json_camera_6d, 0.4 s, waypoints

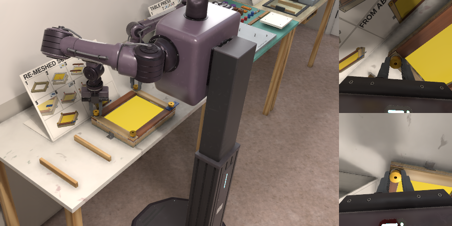R -159 -127 1900, -7 79 61, 94 26 -23, 25. L -317 -4 1720, -7 80 60, 99 -3 15, 25. Base. Camera 1131, 7 -79 -61
{"right": {"position": [-0.159, -0.127, 1.900], "rotation": [0.339, -0.556, 0.759, 0.938, 0.258, -0.231], "gripper": 0.025}, "left": {"position": [-0.317, -0.004, 1.720], "rotation": [-0.139, -0.605, 0.784, 0.988, -0.030, 0.152], "gripper": 0.025}, "base": [0.000, 0.000, 0.000]}

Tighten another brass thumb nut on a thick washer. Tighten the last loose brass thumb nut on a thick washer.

{"right": {"position": [-0.160, -0.127, 1.899], "rotation": [0.921, -0.187, 0.342, 0.385, 0.582, -0.716], "gripper": 0.000}, "left": {"position": [-0.318, -0.005, 1.722], "rotation": [0.668, -0.417, 0.617, 0.741, 0.450, -0.498], "gripper": 0.000}, "base": [0.000, 0.000, 0.000]}
